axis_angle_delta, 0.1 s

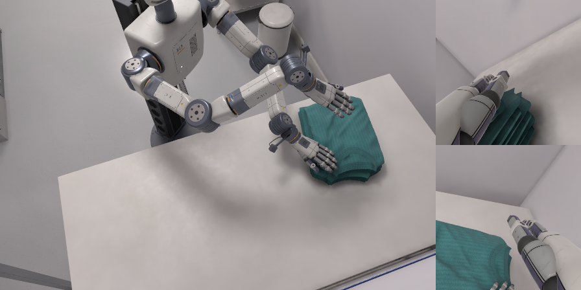R 693 17 339, 0 14 -99, 95 30 4, 29, tips 56 104 74, 27 143 96, 4 154 102, -18 145 97, -40 123 85. L 762 -54 33, 38 -2 -92, -92 2 -38, 30, tips 55 -104 74, 27 -144 97, 5 -153 102, -18 -145 97, -40 -123 85. Base. Camera 810 -722 1333, -29 37 -89, 83 56 -4

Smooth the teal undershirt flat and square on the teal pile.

right position: 0.0 0.0 0.0; gripper: 3.0; thumb: 0.0 0.0 0.0; index: 0.0 0.0 0.0; middle: 0.0 -0.1 0.1; ring: 0.0 -0.1 0.0; little: 0.0 0.0 0.0
left position: 0.0 0.0 -0.5; gripper: 3.0; thumb: 0.0 0.0 0.0; index: 0.0 0.0 0.0; middle: 0.0 0.0 0.0; ring: 0.0 0.0 0.0; little: 0.0 0.1 0.0
base: 0.0 0.0 0.0
